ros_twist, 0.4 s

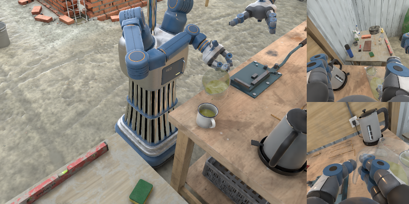R 520 -39 1084, 94 10 -33, -5 -91 -42, 2, tips 0 -14 116, 15 12 120, -16 11 120. L 581 -45 1303, 25 -92 -30, -96 -20 -19, 115, tips 0 72 116, 15 -71 117, -15 -71 117. Camera 943 -880 1701, -52 49 -70, 67 74 2

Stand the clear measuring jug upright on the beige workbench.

right_twist: {linear: {x: -0.013, y: 0.043, z: -0.032}, angular: {x: -0.53, y: -0.22, z: 0.05}}
right_gripper: {position: 0.000}
right_thumb: {thumb_x: 0.000, thumb_y: 0.000, thumb_z: 0.000}
right_index: {index_x: -0.003, index_y: 0.000, index_z: 0.000}
right_middle: {middle_x: 0.000, middle_y: 0.000, middle_z: 0.000}
left_twist: {linear: {x: 0.000, y: 0.000, z: 0.000}, angular: {x: 0.00, y: 0.00, z: 0.00}}
left_gripper: {position: 0.115}
left_thumb: {thumb_x: 0.000, thumb_y: 0.000, thumb_z: 0.000}
left_index: {index_x: 0.000, index_y: 0.000, index_z: 0.000}
left_middle: {middle_x: 0.000, middle_y: 0.000, middle_z: 0.000}
